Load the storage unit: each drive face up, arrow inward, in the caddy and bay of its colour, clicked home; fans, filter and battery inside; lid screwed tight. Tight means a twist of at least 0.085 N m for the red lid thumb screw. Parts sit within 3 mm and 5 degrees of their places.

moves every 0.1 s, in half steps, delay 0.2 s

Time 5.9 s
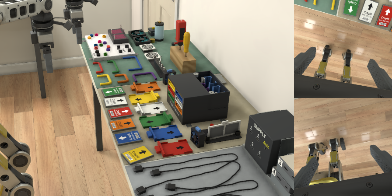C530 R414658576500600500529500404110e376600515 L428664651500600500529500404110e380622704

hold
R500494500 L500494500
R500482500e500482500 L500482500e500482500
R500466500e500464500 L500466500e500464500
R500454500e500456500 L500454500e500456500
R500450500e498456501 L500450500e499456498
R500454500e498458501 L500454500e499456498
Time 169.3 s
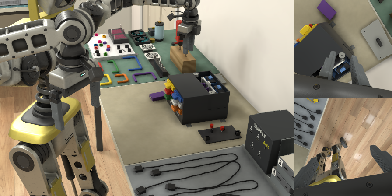C530 R460633454500600500443500418110e390593440 L544679653500600500561500579031e476627678

L489500497501514498500
L476500494503532495505
L460500492505550495500
L450500491507564494503
L445504490506572492500
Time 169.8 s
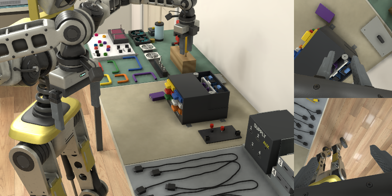C530 R460633454500600500443501418110e390593440 L539679652504600502577496564036e471624680

L443510491509576493503
L445520490511576495500
L447530490511576495503
L449546489513574494500e455482504
L452562491515574494503
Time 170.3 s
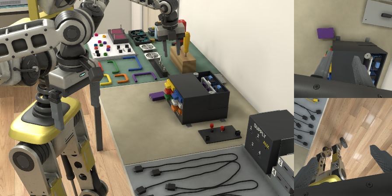C530 R460633454500600500443500418110e390593440 L526682649511599505599488505045e459617682

L454574490515574496500
L454582492518574497504
L456586491520574497500
L456588491520572498500
L463588494518566499500
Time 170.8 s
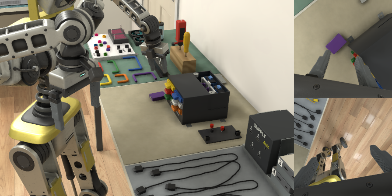C530 R460633454500600500443500418110e390593440 L513701647521597509578489438052e452613682

L472586495516556498500
L487570499512536499500
L501550502506516498503
L505526503502504499500
hold
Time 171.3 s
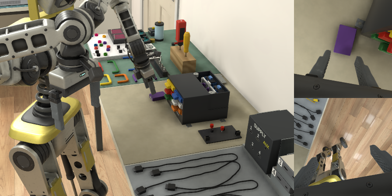C530 R460633454500600500443501418110e390593440 L505723646527596511539500408052e462618682

hold
hold
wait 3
L505512503
L510526506
L510530506
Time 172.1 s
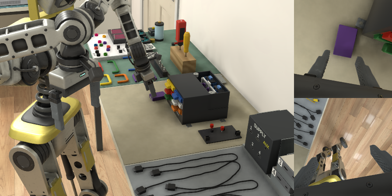C530 R460633454500600500443501418110e390593440 L506725646527596511538500408055e464620681

L507526502
L505518503
L502512501
hold
hold
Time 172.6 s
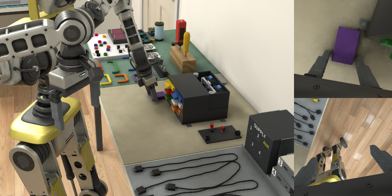C530 R460633454500600500443501418110e390593440 L508731647527596511538500408055e468624681

L500500500502502499492
hold
L500500500500500500492
hold
L500500500500500500492
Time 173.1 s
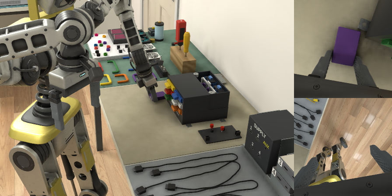C530 R460633454500600500443501418110e390593440 L508732647527595512537500407047e468625680

hold
hold
hold
L500478500
L500456500496498501500
L495446497481490507500e451456510
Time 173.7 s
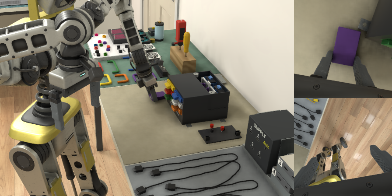C530 R460633454500600500443501418110e390593440 L508732647527595512538500407042e468625680

L492448492464482514500
L493460490457480516500
L495472489459480518500
L495480489460478520500e480488502
L495484489460478521500e480508503
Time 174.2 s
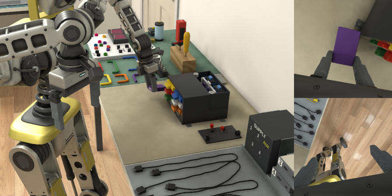C530 R460633454500600500443501418110e390593441 L507720646519598493548484414042e458614682

L492486488459478524500e487516504
L490488486456478529500e497520503
L492488486455478531500e505526503
L494486485455480533500e515526502
L493486483458480535500
